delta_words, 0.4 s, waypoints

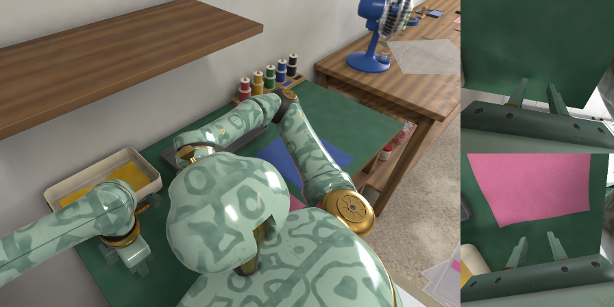R -68 611 431, 2 100 0, 69 -1 -72, 40. L -203 614 300, 0 100 1, 68 1 -74, 40. Base. Camera 1480, 0 69 72, 100 0 0

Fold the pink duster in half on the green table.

R right 2 away 1 tipaway 0 L right 2 away 1 tipaway 0 B496417502
